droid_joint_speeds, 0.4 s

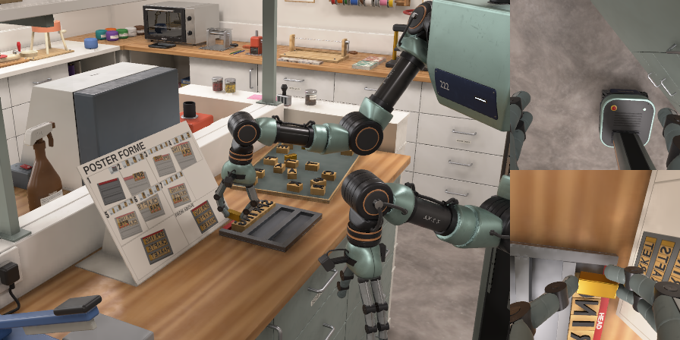R joints 27 3 76 -2 -98 32, 580 -281 70, 9 -9 -99, 82 -55 12, 31, tips 0 -25 146, 12 18 145, -12 28 147. L joints 17 8 97 9 -114 91, 497 282 107, 0 0 -100, 0 -100 0, 126, tips 0 75 145, 12 -74 147, -12 -74 147. Torso joints 846. Base. Camera 962 1162 760, -27 -89 -36, -96 29 0

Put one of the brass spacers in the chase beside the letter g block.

[-0.06, -0.04, -0.02, -0.09, 0.12, 0.01, 0.87, 0.000, 0.000, 0.000, 0.000, 0.000, 0.000, 0.000, 0.000, 0.000, 0.00, 0.00, 0.00, 0.00, 0.00, 0.00, 0.00, 0.000, 0.000, 0.000, 0.000, 0.000, 0.000, 0.000, 0.000, 0.000, 0.000, -0.001, -0.001, -0.001]
